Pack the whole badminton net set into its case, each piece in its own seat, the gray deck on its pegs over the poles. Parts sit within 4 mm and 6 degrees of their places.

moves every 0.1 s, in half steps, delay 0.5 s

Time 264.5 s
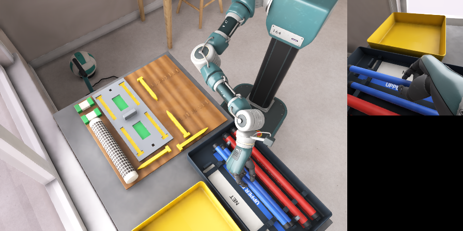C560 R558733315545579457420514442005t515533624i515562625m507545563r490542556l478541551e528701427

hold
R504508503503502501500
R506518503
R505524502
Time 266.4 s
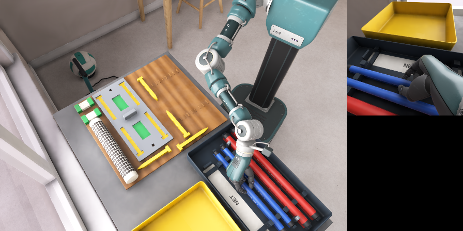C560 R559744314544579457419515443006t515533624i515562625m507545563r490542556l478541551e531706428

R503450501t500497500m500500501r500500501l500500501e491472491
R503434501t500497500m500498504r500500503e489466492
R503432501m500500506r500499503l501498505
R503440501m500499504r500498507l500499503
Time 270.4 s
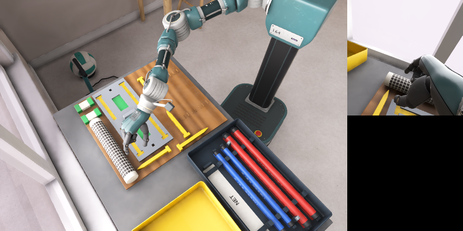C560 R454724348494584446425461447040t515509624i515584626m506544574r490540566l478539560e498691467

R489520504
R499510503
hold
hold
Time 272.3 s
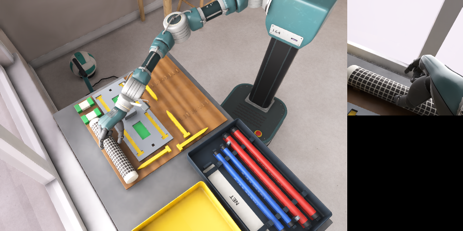C560 R434734354487582445428454448040t515509624i515584626m506544574r490540566l478539560e500693464

hold
hold
R507500501t500506500i500496500
hold
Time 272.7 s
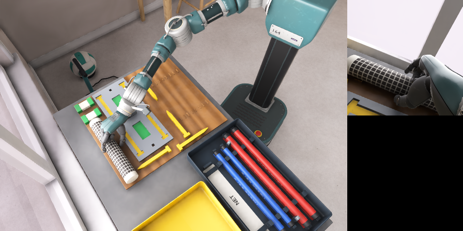C560 R434740355487582445428454448040t515509624i515584626m506544574r490540566l478539560e501695462

R507500501i500496500
Rt500504500i500495500
Ri500495500
Rt500499500i500499500
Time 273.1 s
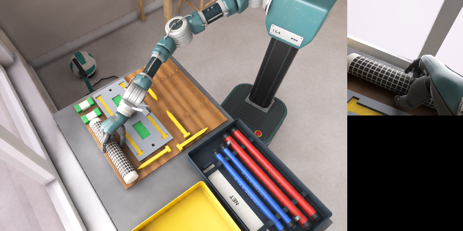C560 R434741355487582445428454448038t515511624i515583626m506544574r490540566l478539560e501696462

Rt501505499i501493499r500500499l501500499
Rt501512498i501487498m500500497r500500497l501500497
Rt501517497i502482497
Rm500500497r500500497l501500497
R505490502t501518497i502481497m500500497r500500497l501501497
R506474503m500500497
R513448499m500500497r500500497l500500498e489482513
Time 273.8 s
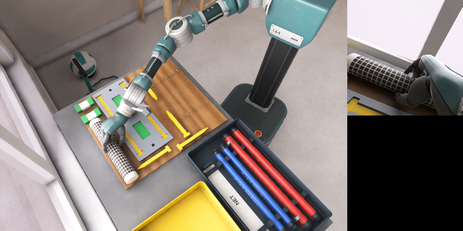C560 R434741354487582445428454448030t515516624i515578626m506544574r490540565l479539559e501696462

R522422495m500500497l500500498e487476518
R543412487m500500497r500501497l500500498e486478517
R569420476e492486514
R588434465m500500497r500501498l500501499e498494505
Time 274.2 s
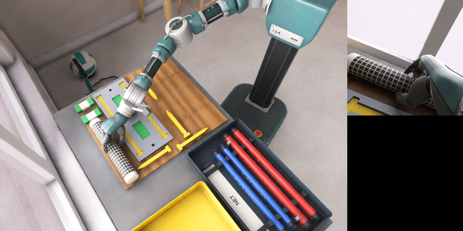C560 R434740354487583445428454448029t515517624i515577625m506544569r490540561l479539555e501695463

R600450458
R605468458
R608482456m500501499r500501499l500501499
R608490456e517518468
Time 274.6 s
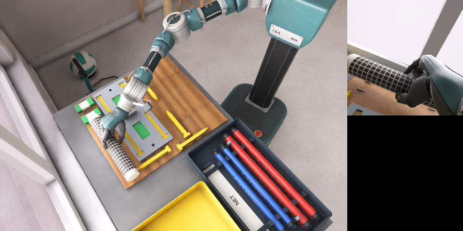C560 R439726353487582445428454448029t514516624i515577626m506544565r490540558l479540553e498691467

R610496455e519516464
R610496455r499501499l500501500e522514458
R611498457e527518453
R610498455e529514449
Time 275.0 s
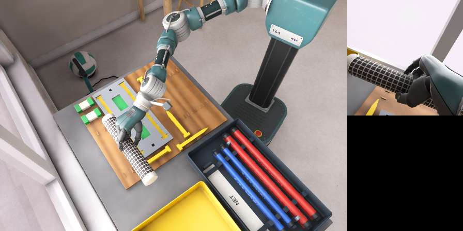C560 R459717344487582445428454448029t514516624i515577626m506544563r490541557l478541552e500694464

R608500456e532510446
R608498456e537508443
R609496458e542510440
R611498457e547508440
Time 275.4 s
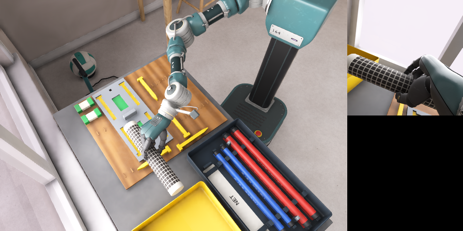C560 R481717335487582445428454448030t515516624i515577626m506545562r490542556l478542551e504697456

R610498455e550504438
R608500456e556504437
R608502456e562504438
R608506456e567502440
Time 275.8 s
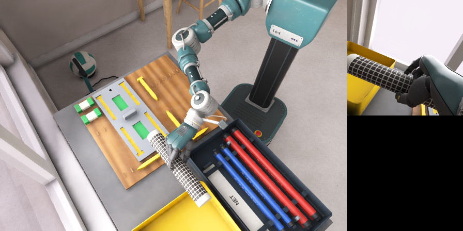C560 R503717326487582445428454448030t514516624i515577626m506545562r489543556l478542551e511699445

R608510456e573502441
R596524463e569506450
R576546472e553502464
R545558482e533496477
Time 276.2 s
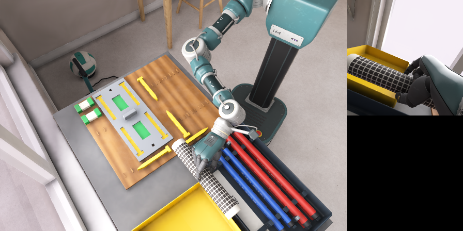C560 R524717316487582445428454448030t514516624i515577626m506545562r489543556l478542551e523700432

R519554494e514492488
R503538501e502490495
R499520503e496488497
Re498490497
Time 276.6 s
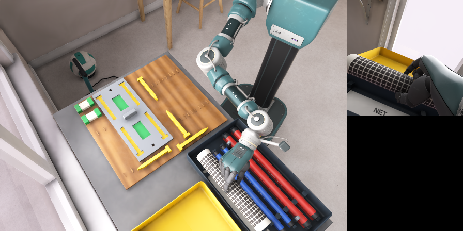C560 R545721308487583445428454448030t515516624i515577626m506545562r489543556l478542551e536701422

hold
hold
hold
hold
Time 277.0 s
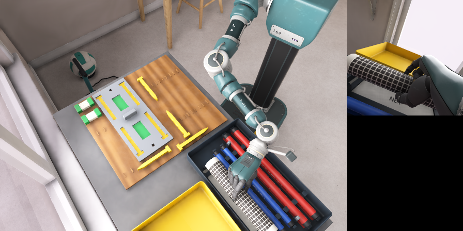C560 R549731306487582445428454448030t514516624i515577626m506545562r489543556l478542551e537699421

R499498503
R497498504
hold
hold
hold
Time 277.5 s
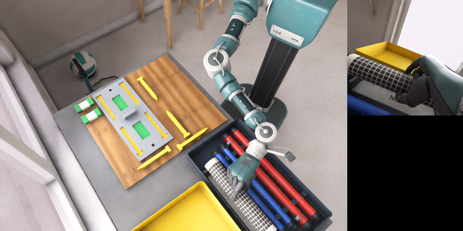C560 R548732306487583445428454448030t514516624i515577626m506545562r489543556l478542551e537698421

R501506502
R499514503498500501500
R501520502
R501520502
R503518501
